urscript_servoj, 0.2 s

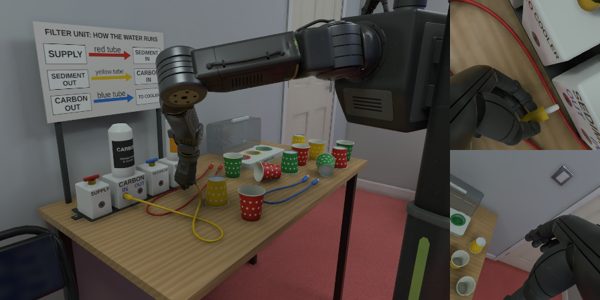R joints 24 136 2 103 133 -69 11, 380 -377 573, 0 0 -100, 100 0 0, 81, tips 13 -10 103, 18 89 104, 3 90 105, -11 90 102, -24 88 86. L joints 75 64 -111 96 68 -38 164, 519 316 44, 54 -59 -60, 17 -62 77, 9, tips 12 -28 105, 20 -50 105, 5 -50 105, -8 -36 47, -18 -35 42. Torso joints 727. Base. Camera -362 755 418, 80 -53 -27, -55 -84 1
servoj([0.4136, 2.3677, 0.0385, 1.7954, 2.3152, -1.2094, 0.1970]) # right
rq_move(0) # right
set_thumb([0.013, -0.010, 0.103]) # right
set_index([0.018, 0.089, 0.104]) # right
set_middle([0.003, 0.090, 0.105]) # right
set_ring([-0.011, 0.090, 0.102]) # right
set_little([-0.024, 0.088, 0.086]) # right
servoj([1.3134, 1.1222, -1.9411, 1.6787, 1.1833, -0.6658, 2.8658]) # left
rq_move(227) # left
set_thumb([0.012, -0.028, 0.105]) # left
set_index([0.020, -0.050, 0.105]) # left
set_middle([0.005, -0.050, 0.105]) # left
set_ring([-0.008, -0.036, 0.047]) # left
set_little([-0.018, -0.035, 0.042]) # left
set_torso([0.727])
set_base([0.000, 0.000, 0.0000])

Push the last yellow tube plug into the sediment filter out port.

servoj([1.3209, 1.0954, -1.9305, 1.6324, 1.2456, -0.6933, 2.8486]) # left
rq_move(255) # left
set_thumb([0.015, -0.045, 0.099]) # left
set_index([0.019, -0.042, 0.102]) # left
set_middle([0.005, -0.042, 0.101]) # left
set_little([-0.018, -0.034, 0.043]) # left
set_base([0.000, 0.000, 0.0003])
